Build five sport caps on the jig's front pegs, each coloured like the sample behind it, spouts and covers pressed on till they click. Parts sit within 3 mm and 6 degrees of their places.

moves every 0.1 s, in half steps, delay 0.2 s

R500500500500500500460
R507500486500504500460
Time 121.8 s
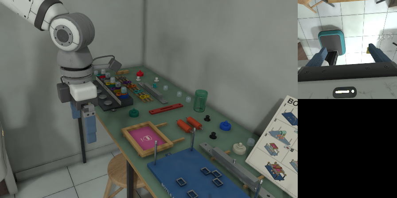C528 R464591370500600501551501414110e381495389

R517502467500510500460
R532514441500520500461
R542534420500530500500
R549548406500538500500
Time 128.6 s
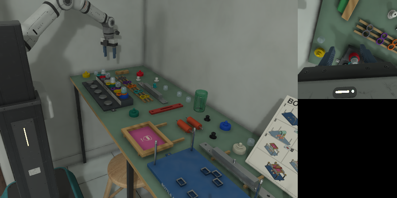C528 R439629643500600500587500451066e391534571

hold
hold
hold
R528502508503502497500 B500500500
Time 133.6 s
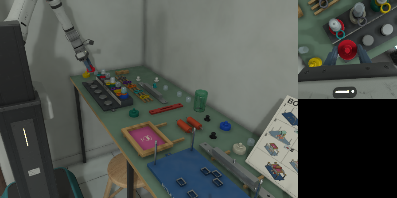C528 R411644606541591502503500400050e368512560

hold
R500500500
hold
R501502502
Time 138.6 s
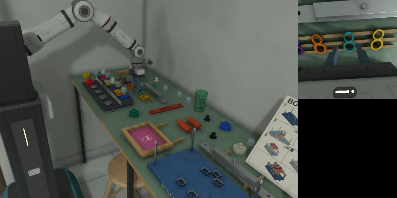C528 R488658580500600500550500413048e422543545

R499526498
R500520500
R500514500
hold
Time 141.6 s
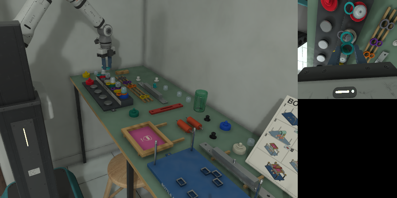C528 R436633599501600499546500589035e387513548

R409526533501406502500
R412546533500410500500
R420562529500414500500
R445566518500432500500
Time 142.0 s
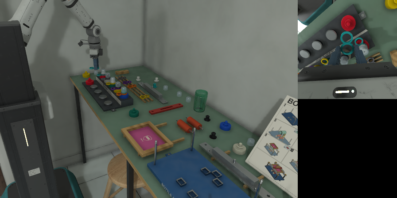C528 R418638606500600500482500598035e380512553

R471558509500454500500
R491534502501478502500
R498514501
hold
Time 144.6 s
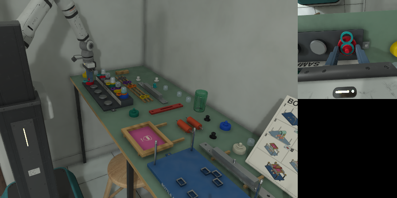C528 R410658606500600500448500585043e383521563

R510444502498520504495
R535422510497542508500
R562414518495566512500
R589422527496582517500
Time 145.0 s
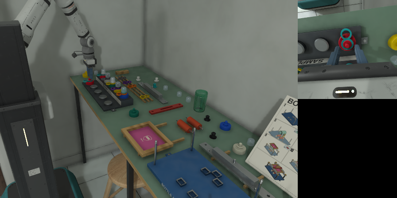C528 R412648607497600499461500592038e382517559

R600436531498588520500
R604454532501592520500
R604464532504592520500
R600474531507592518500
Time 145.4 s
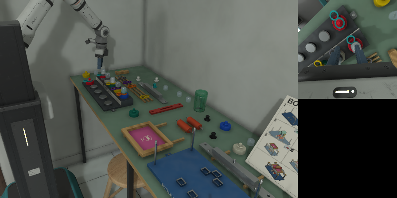C528 R432634613484599504520500598038e391519555

R598478529511592517500
R597484530515592514500
R598488529516592513500
R597494530518592508500
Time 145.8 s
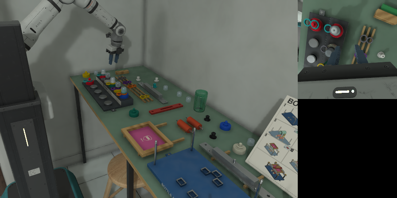C528 R452629618480595523575500566038e402526553

R598498529518592506500
R598502529520592502500
R600506528520594499500
R599514526520592496500
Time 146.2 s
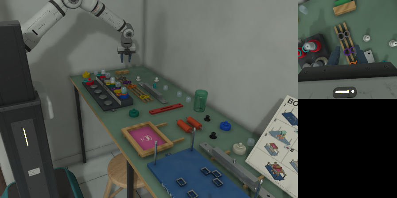C528 R472628624497591542600500507038e408530551

R599518526520590493500
R590522526518582490500
R579522525514570488500
R562522520511556488500
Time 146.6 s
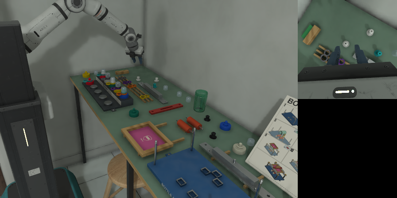C528 R492632629528584546585501447038e411535554

R551524517509546489500
R544524515506540492500
R541526515506538495500
R543532513505540493500
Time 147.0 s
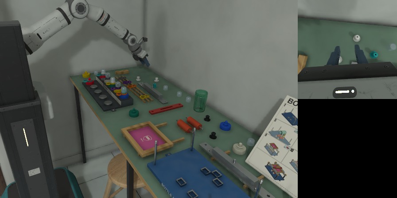C528 R504637632548580537561500420038e413543559

R547540509506542492500
R553554513505548490500
R554566511504552489500
R543562508502544490500
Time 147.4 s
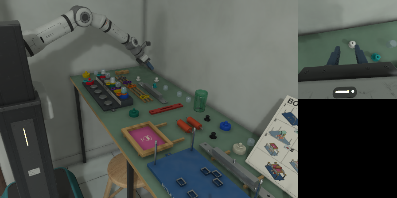C528 R514645633561576523534500406038e416557566

R529546504502530493500
R514522501502516496500
R504510499500506497500
hold
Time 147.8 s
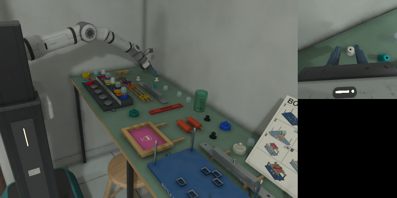C528 R520655634568572508512500401038e417575571

hold
R502512493
R502526487
R507534489
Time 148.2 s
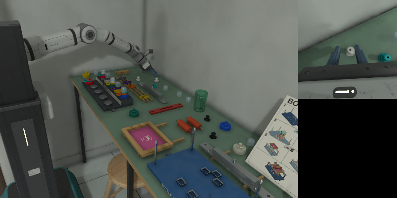C528 R520656634569572508511500401038e417575571

R509528498500500500471
R507518502
R504510502
hold
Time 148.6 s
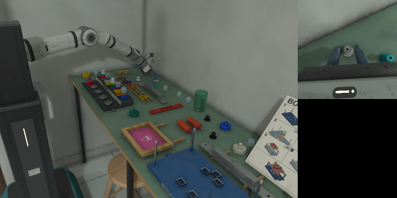C528 R522662633569572508511500401037e419580571

hold
hold
hold
hold
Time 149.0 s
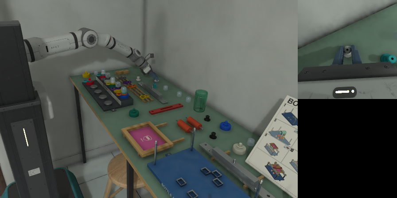C528 R522662633569572508511500401019e419581571

hold
R487476498
R472450495
R447430490500502500500
R423432481498504501500
R404436477498506501500
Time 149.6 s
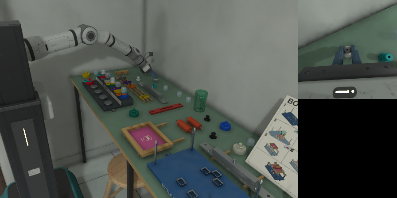C528 R518656632569572508511500401019e416568571

R390442473500508503500
R383452471500508503500
R379458469498508501500
R378464468498510501500
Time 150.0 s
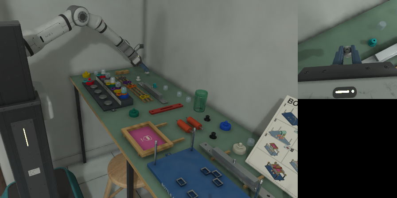C528 R499643628569572505507500400019e404544569

R376470469500510500500
R378476468498508501500
R376480469498506501500
R375484468498506501500
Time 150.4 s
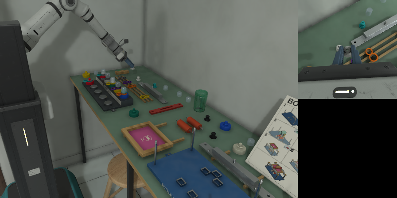C528 R474636623570572502502501400019e391529567

R375488468
R376494466
R376500466
R375508468
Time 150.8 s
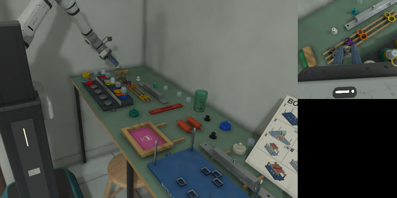C528 R449633617570572500499500400019e377518564

R376518469498502501500
R385534470
R400548472
R432554482
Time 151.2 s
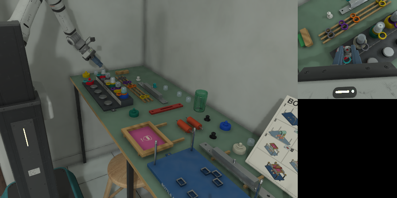C528 R424635611570572499499500400019e365514564

R464550491
R486534496
hold
hold
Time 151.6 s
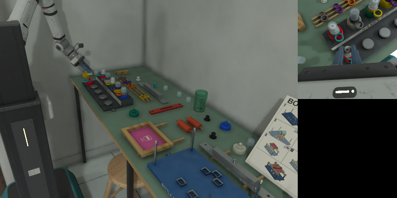C528 R412645608570572499498500400019e361519570

hold
R503508495
R501518489
R501522489
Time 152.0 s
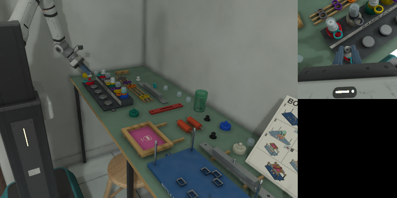C528 R411646608569572499498500400019e361519570

R499522496
R500520500
R501518502
R500520500
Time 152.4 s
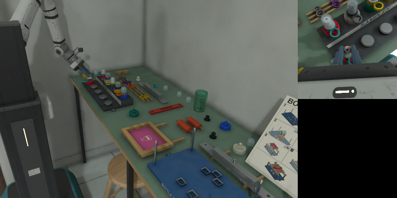C528 R411650606569572499498500400019e362522573

R500522500
R499524498
hold
hold
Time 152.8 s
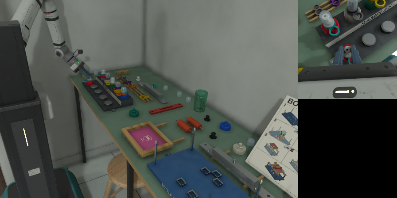C528 R412652606571570499498501400019e362524575

hold
R500510500
R500502500498500507513
R500500500
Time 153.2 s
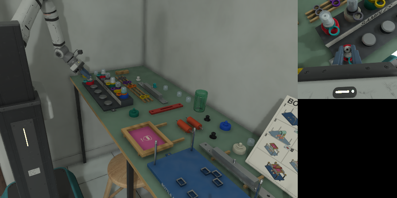C528 R411652606571570499498501400018e362524575

R500500500500500503500
hold
R500494500500498500500
R498472501500490503500
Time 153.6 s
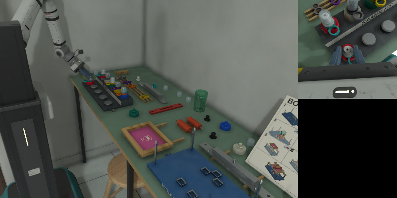C528 R412652606570572499498500400031e362523574

R497444508499478508535
R488420532497452515500
R477412554495430522500
R472422566493422522500
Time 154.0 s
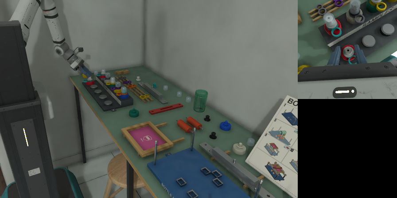C528 R411645608567574506509500400045e362514564

R474440562491428521500
R479460555492440515500
R484472546493452511500
R486482536494462508500
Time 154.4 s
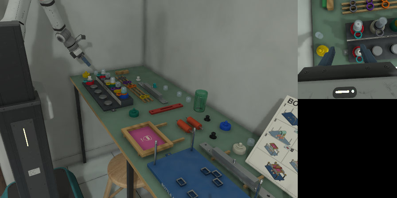C528 R406630620545584530556499417066e362505550

R490486532495468507500
R491490529495470504500
R494494526494472502500
R492498528493472504500
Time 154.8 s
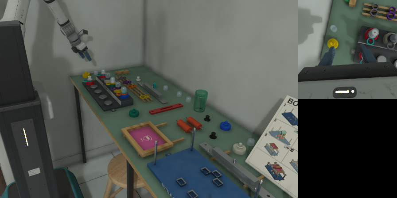C528 R403627627531588536576500435066e363504549

R491502529491470505500
R487508534490464503500
R484516540488456505500
R482536544483444504500
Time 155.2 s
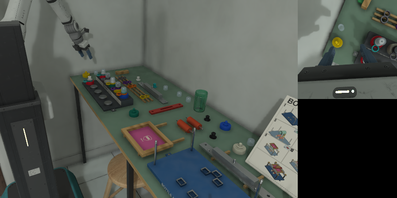C528 R401627633520591537588500452066e365507552

R482558547480430504500
R481584542476420502500
R485598534476418500500
R488592520479432497500
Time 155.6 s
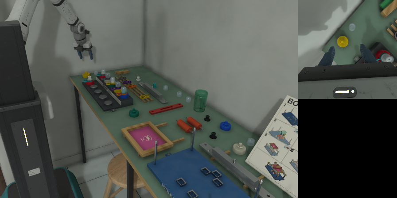C528 R398635642503595530600500492066e371517565

R493572511486452496500
R497540503493476498500
R500514500499492498500
hold
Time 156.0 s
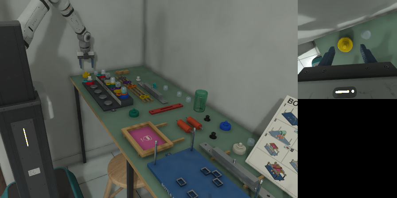C528 R395652646494598516594500534066e374529576

hold
R497502497500500500500
R495508494
R491522492
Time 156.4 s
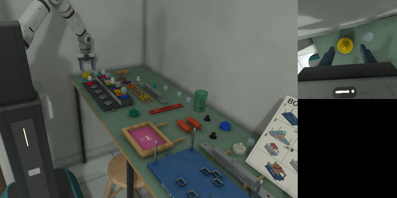C528 R396653646494599516594500535066e374529576

R492536494
R493548498
R497548500500500500481
R498534501
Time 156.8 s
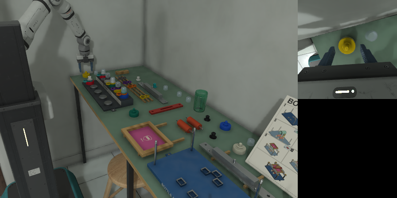C528 R394658645494599516594500535066e374532578

R501516502
R500504500
hold
hold
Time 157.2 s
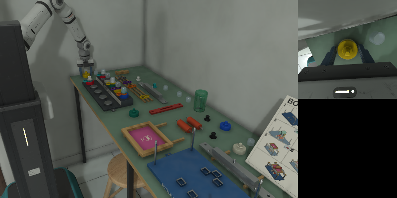C528 R394664645494599516594500535052e375535580

hold
R500500500500500500497
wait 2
R502480496500502500500
R505454490500506500500
R512426477500516500500
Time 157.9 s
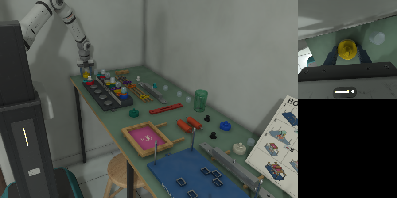C528 R394663645494599516594500535050e375534580

R515412466500526500500
R517406459500532500500
R517410459500530500500
R517428467500522500500
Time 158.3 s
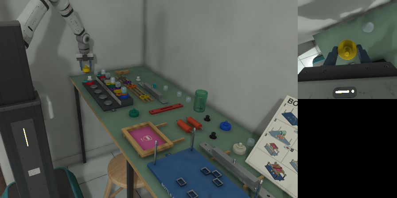C528 R396647639497598517598500520050e373522569

R512450477500514500500
R505474488
hold
R500500500
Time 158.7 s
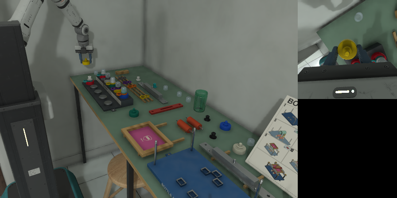C528 R399635634499598518600500508050e371514561

hold
hold
R500500500500502500500
B499500500
B495500500
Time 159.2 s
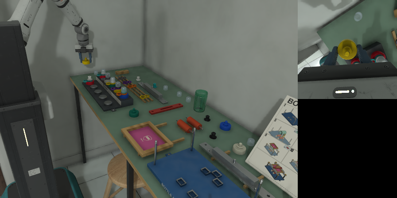C528 R399635634499598517600500508050e371514561

B489500500
B482500501
B476500501
B470500502
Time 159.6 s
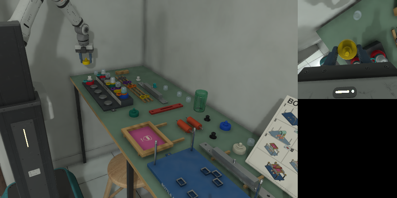C528 R400636631499598517600500507050e373514558

B464500502
B459500503
B454500504
B450500504
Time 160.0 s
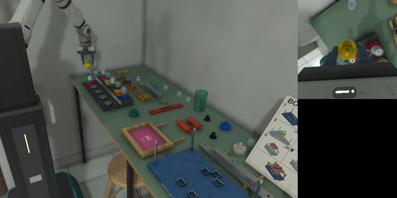C528 R407636620499598517600500507050e380514545

B446499505
B443499506
B440499505
B438499504
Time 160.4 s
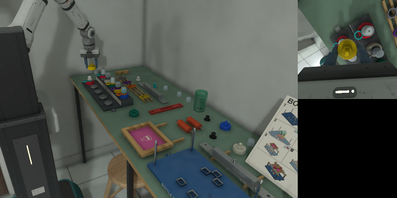C528 R417636602499598517600500508050e391514527

B437500504
B436500504
B436500505
B437499505
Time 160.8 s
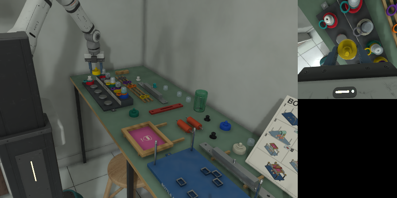C528 R429635581499598517600500508050e404514505

B439499505
B441500505
B444500504
B447499505
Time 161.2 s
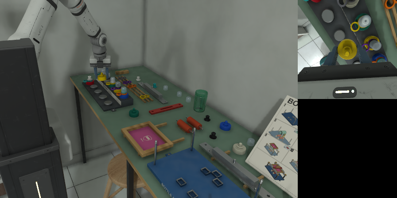C528 R441635560498598517600500509050e416514484

B451499505
R498500501 B455499503
B460499502
B465499502
